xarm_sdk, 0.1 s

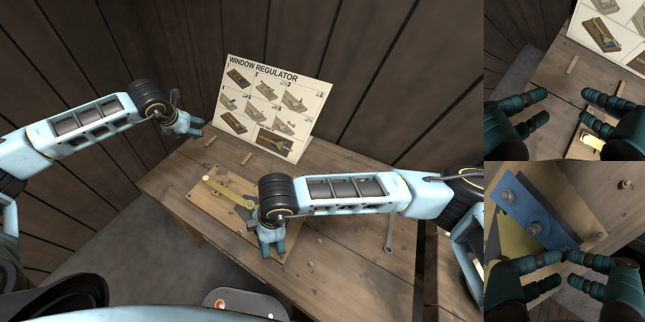R 298 -21 849, 0 0 -100, -91 -41 0, 5, tips 19 -11 109, 19 10 109, -19 11 109, -19 -12 109. L 561 267 945, 49 -4 -87, 6 -99 8, 40, tips 19 28 112, 19 -28 112, -19 -28 112, -19 28 112. Base. Camera 129 14 1369, 62 10 -77, 17 -99 0
right.set_servo_cartesian([297.8, -21.0, 848.8, -180.0, 0.3, -66.1])
right.set_gripper_position(37)
right.move_thumb(18.7, -10.7, 109.0)
right.move_index(18.6, 10.4, 109.4)
right.move_middle(-18.6, 11.4, 109.0)
right.move_ring(-18.6, -11.6, 109.0)
left.set_servo_cartesian([561.3, 267.3, 945.4, 174.7, -29.2, 6.0])
left.set_gripper_position(307)
left.move_thumb(18.6, 28.2, 112.5)
left.move_index(18.6, -28.3, 112.5)
left.move_middle(-18.6, -28.1, 112.3)
left.move_ring(-18.6, 28.3, 112.5)
base.move(0.0, 0.0, 0.0)

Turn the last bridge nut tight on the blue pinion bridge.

right.set_servo_cartesian([289.7, -28.6, 848.5, -180.1, 0.2, -31.0])
right.set_gripper_position(47)
right.move_thumb(18.8, -11.7, 109.0)
right.move_index(18.6, 11.0, 109.0)
right.move_middle(-18.6, 10.9, 108.9)
right.move_ring(-18.6, -11.8, 108.9)
left.set_servo_cartesian([561.4, 267.5, 945.1, 174.7, -29.1, 6.0])
left.set_gripper_position(305)
left.move_thumb(18.5, 29.1, 112.2)
left.move_index(18.6, -28.2, 112.6)
left.move_middle(-18.6, -28.6, 112.6)
left.move_ring(-18.6, 28.5, 112.4)
base.move(0.1, -0.1, 0.0)
